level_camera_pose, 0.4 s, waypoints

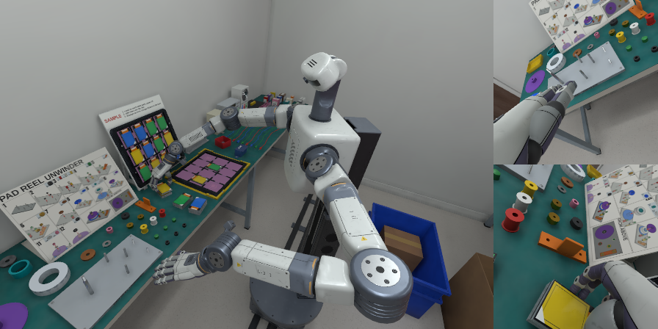R -392 819 975, -2 100 1, -73 -1 -69, 55, tips 15 12 124, 23 82 125, 6 82 125, -10 40 63, -21 39 57. L -120 682 395, 0 100 0, 97 0 -24, 29, tips 56 -104 74, 27 -144 97, 4 -153 102, -18 -145 97, -40 -124 84. Base. Camera 854, 4 55 83, 100 -6 0
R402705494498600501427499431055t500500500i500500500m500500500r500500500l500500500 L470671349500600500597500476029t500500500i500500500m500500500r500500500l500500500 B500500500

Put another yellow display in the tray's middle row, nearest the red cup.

R415698509498600500433499426040t501506500i500496500m500497499r500501496l500501497 Lt500501500r500501501
